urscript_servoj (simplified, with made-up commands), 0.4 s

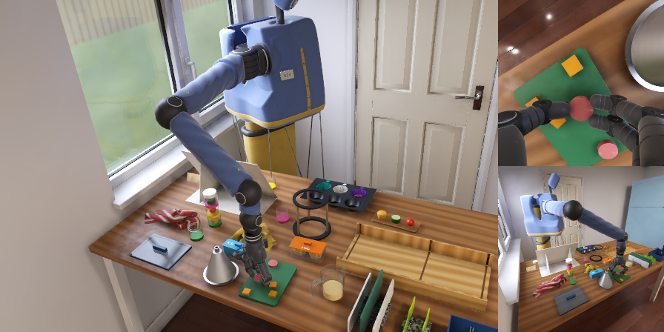R joints 91 62 -120 82 -60 3 -66, 752 -643 35, 3 0 -100, -100 6 -3, 27, tips 0 -27 159, 15 22 160, -15 22 160. Torso joints 846. Base. Camera 1797 -1178 1132, -78 41 -47, 51 85 -10
servoj([1.5904, 1.0759, -2.0904, 1.4230, -1.0456, 0.0587, -1.1452])
rq_move(210)
set_thumb([0.000, -0.027, 0.159])
set_index([0.015, 0.022, 0.160])
set_middle([-0.015, 0.022, 0.160])
set_torso([0.846])
set_base([0.000, 0.000, 0.0000])

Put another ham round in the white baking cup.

servoj([1.7161, 1.1826, -2.0653, 1.7042, -1.1025, -0.1411, -1.0375])
rq_move(216)
set_thumb([0.000, -0.025, 0.158])
set_index([0.015, 0.021, 0.160])
set_middle([-0.015, 0.020, 0.160])
set_torso([0.845])
set_base([0.000, 0.000, 0.0005])
